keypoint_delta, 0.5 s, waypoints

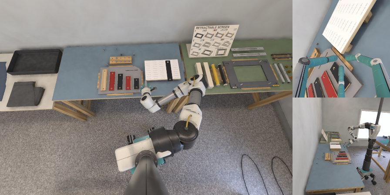R -8 1035 535, -4 59 80, 3 80 -59, 24, tips 0 -18 200, 16 10 200, -16 10 200. Base. Camera 1135, 0 93 36, 100 0 0

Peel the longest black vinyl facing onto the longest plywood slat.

R713498512500506497500504495t500500500i500500500m500500500 B500500500
